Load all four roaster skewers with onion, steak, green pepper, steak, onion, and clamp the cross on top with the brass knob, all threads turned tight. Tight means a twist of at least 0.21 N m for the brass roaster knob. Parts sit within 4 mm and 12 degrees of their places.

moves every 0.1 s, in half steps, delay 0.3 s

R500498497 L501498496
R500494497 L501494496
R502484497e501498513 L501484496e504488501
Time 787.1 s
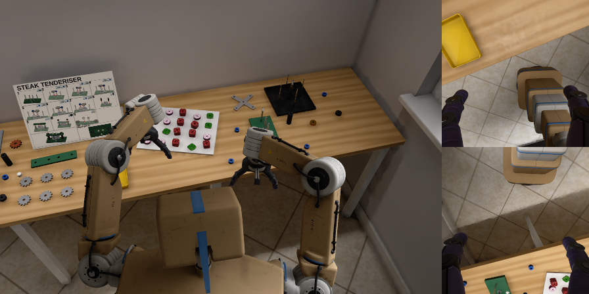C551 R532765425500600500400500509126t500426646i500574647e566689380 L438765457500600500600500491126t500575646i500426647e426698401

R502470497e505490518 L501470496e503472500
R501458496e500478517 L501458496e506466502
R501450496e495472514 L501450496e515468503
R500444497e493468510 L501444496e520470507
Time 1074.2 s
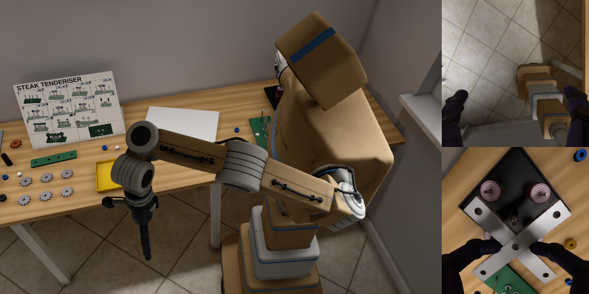C551 R592797600500600500586500449034t500475630i500525630e581749540 L458713357500600500493500600126t500575646i500426647e513650358

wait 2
R502496497
R503498500
R505502503
R505502506
R505502506
R505502506
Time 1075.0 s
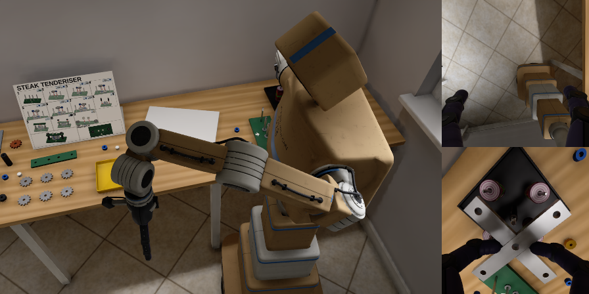C551 R592797600500600500586500449034t500475630i500525630e581749540 L458712357500600500492500600126t500575646i500426647e513650358

R504502508
R504502508
R505502506
R505502506
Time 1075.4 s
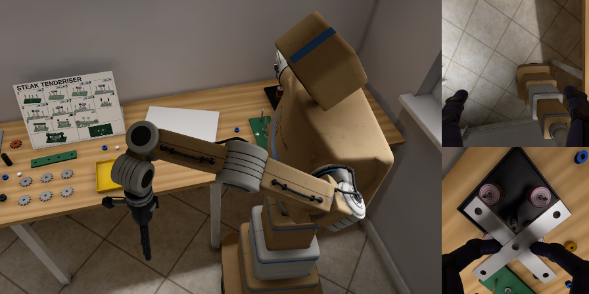C551 R593798602500600500586500449034t500475630i500525630e579748542 L458712357500600500493500600126t500575646i500426647e513650358

R504504505
R505506503
R503506502
R502506501
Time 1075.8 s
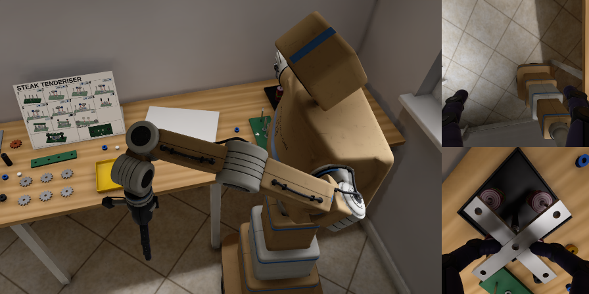C551 R594799604500600500586500450034t500475630i500525630e578747544 L458712357500600500492500600126t500575646i500426647e513650358

R503506500
R502508497
R502508497
R501508498
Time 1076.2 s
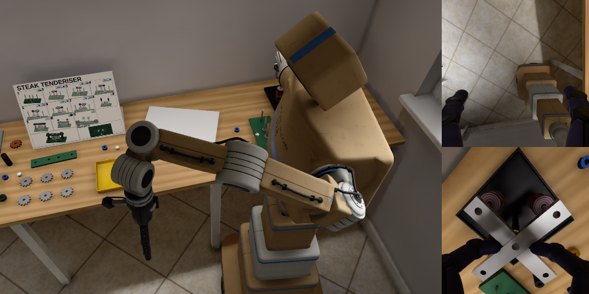C551 R594802605500600500586500449034t500475630i500525630e576747545 L458712357500600500492500600126t500575646i500426647e513650358

R501506498
R502506497
R502508497
R503508500
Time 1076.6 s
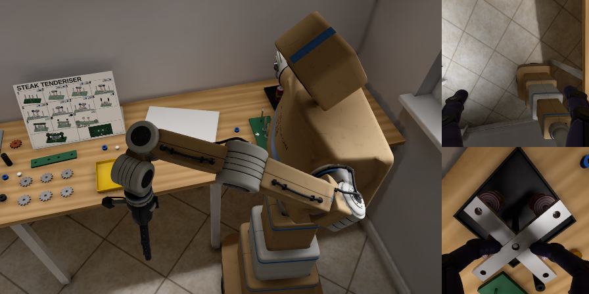C551 R594804605500600500586500449034t500475630i500525630e575747545 L458712357500600500492500600126t500575646i500426647e513650358

R503508500
R501508498
R501506498
R502502497
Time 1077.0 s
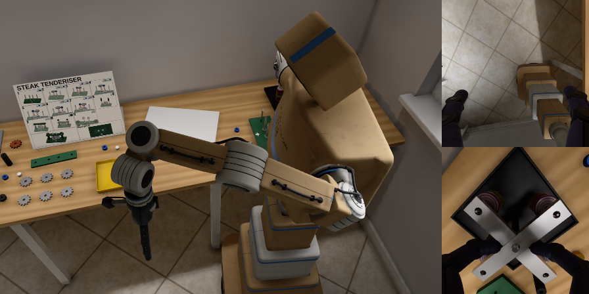C551 R594806605500600500586500449034t500475630i500525630e574747545 L458712357500600500492500600126t500575646i500426647e513650357

hold
hold
Rt500505498i500492497
Rt500502499i500496499
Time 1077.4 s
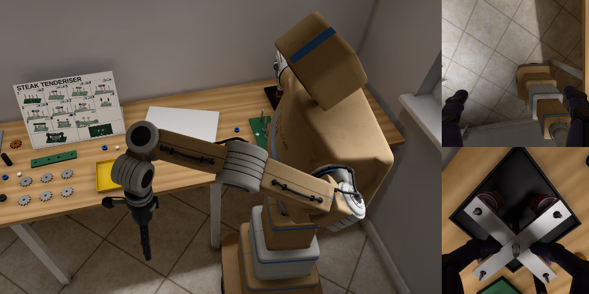C551 R594808605500600500586500450034t500475630i500525630e573747545 L458712357500600500492500600126t500575646i500426647e513650357

Rt500499500i500501500
Rt500497500i500503500
Rt500495500i500505500
R501498498
Ri500502500
hold
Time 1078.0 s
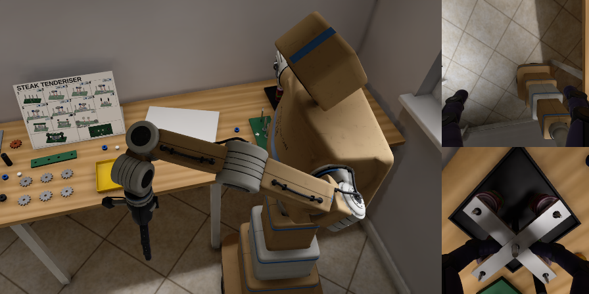C551 R594808605500600500586500449038t500472630i500527630e573747545 L458712357500600500492500600126t500575646i500426647e513650358

hold
hold
R503476500t500501500i500499500
R505456493t500502500i500500501
R518450471t500504500i500497500
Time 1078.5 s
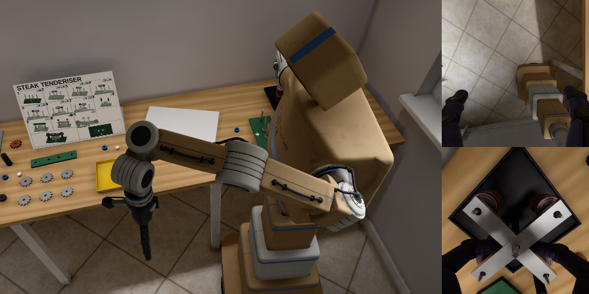C551 R594808605500600500586500449044t500469630i500530630e573747545 L458712357500600500493500600126t500575646i500426647e513650358

R532458444499498502500t500503500i500497500
R542476422t500503500i500497499e552530429
R550494408499496502500t500499500i500500501
R553502403t500499500i500500501e526532413
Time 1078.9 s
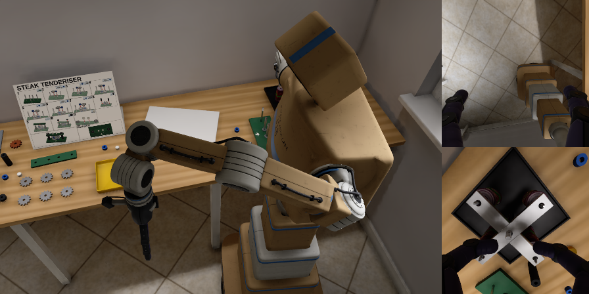C551 R597799599500600500587500450039t500472630i500528630e581749539 L458712357500600500492500600126t500575646i500426647e513650357

R552506405499498502500e504530417
R550526408499498502500e487528425
R547548416e477524438
R539564430498498499500
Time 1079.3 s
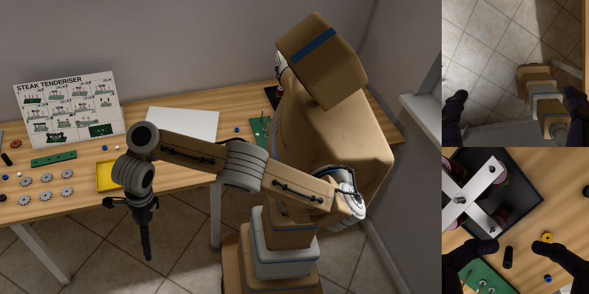C551 R608799580500600501588501452039t500472630i500527631e587757521 L458712357500600500492500600126t500575646i500426647e513650358

R531568446
R521564463498498499500
R511550481
R506528492
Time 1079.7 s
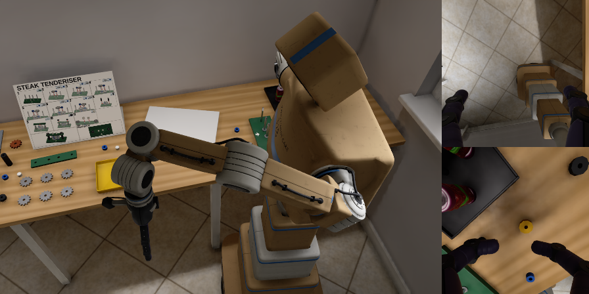C551 R616812564499600500588501453038t500472630i500527631e581761511 L458713357500600500492500600126t500575646i500426647e513650358

hold
R501498498
hold
R503502500
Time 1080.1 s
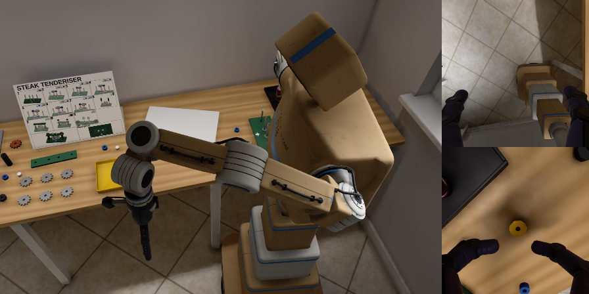C551 R617819562499600500589500454038t500472630i500527631e577762512 L458713357500600500493500600126t500575646i500426647e513650358

R507518497
R508536496
R507548497
R505554496
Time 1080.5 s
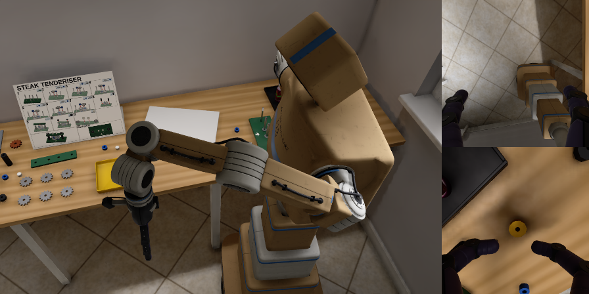C551 R618821561500600500588500453038t500472630i500527631e576762512 L458713357500600500492500600126t500575646i500426647e513650358

R502544497
R501530498
R501514498
R501502498
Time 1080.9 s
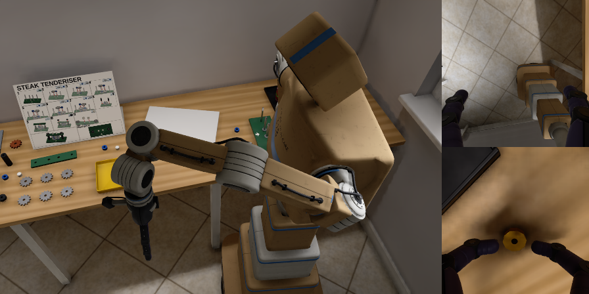C551 R618832561499600499589500453038t500472630i500527631e572761517 L458713357500600500492500600126t500575646i500426647e513650358

hold
R503498500t500505500i500494499
hold
Rt500504500
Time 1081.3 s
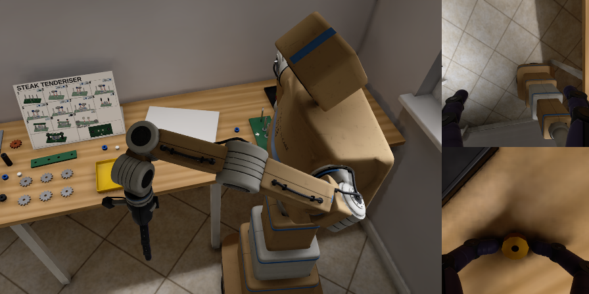C551 R618834561500600500589500453038t500472630i500527631e572761518 L458713357500600500492500600126t500575646i500426647e513650358

Rt500502500i500495500
Rt500498500i500499500
Rt500500499i500496498
Rt500503498i500493496
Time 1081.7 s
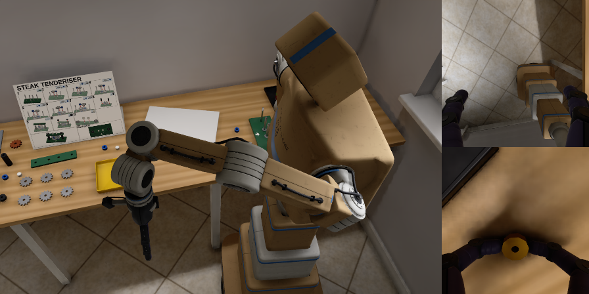C551 R618834561500600500589500453029t500477630i500522631e572761518 L458713357500600500492500600126t500575646i500426647e513650358

Rt500505498i500492496
Rt500506498i500491497
hold
Rt500506498
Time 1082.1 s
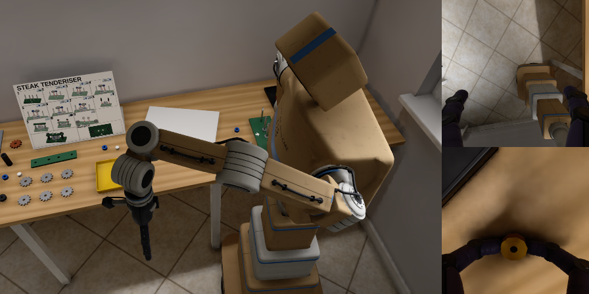C551 R618834561500600500589500453027t500476629i500520629e572761518 L458713357500600500492500600126t500575646i500426647e513650358

hold
Rt500506498i500491497
R502494497
R504474498
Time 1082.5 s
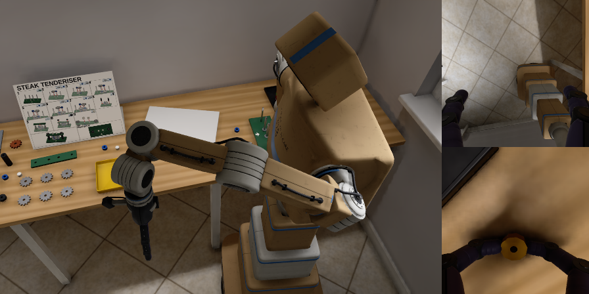C551 R618834561500600500589500453026t500477629i500519630e572761518 L458713357500600500493500600126t500575646i500426647e513650358

R503450500
R503424500
R503404500
R503394507502502501500
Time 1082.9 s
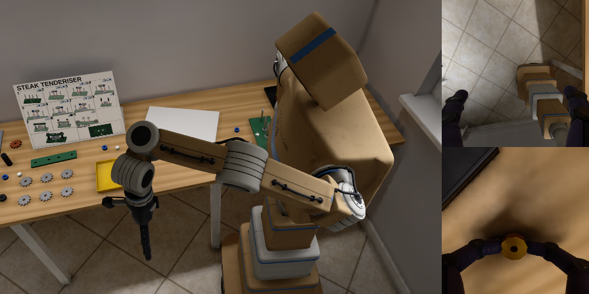C551 R618829561500600500588500453025t500477630i500519630e573762516 L458713357500600500492500600126t500575646i500426647e513650358

R502398521502504501500
R502416553506510499500
R502442584511514495500
R492464602512508494500
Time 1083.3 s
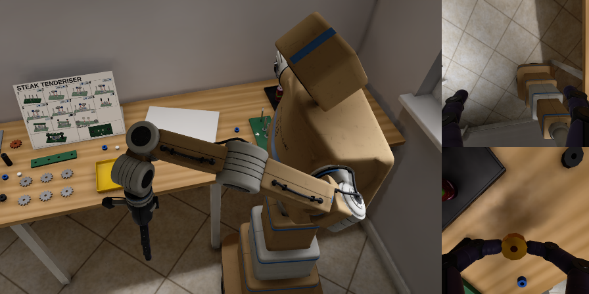C551 R618808563501600501588499452025t500477630i500519630e584760510 L458713357500600500492500600126t500575646i500426647e513650358

R479478600510498497500
R456484591506490499500
R434490573499488502500
R418488558492494504500
